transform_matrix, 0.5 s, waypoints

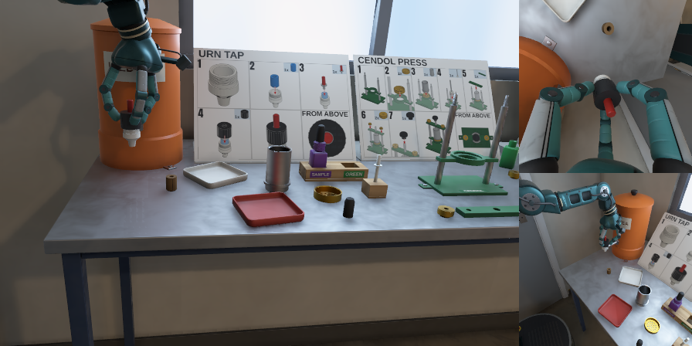R 586 20 145, -20 10 -98, -87 45 22, 40, tips 0 -29 152, 25 14 153, -24 14 153. Base. Camera -236 -262 334, 94 2 -34, 4 -100 5
matrix: -0.459 -0.866 -0.197 0.586 -0.888 0.449 0.098 0.020 0.004 0.220 -0.976 0.145; gripper: 0.040; thumb: 0.000 -0.029 0.152; index: 0.025 0.014 0.153; middle: -0.024 0.014 0.153
base: 0.000 0.000 0.000

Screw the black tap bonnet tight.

matrix: -0.962 -0.268 -0.059 0.586 -0.274 0.938 0.211 0.019 -0.001 0.219 -0.976 0.145; gripper: 0.019; thumb: 0.000 -0.013 0.146; index: 0.002 0.001 0.142; middle: -0.003 0.002 0.142
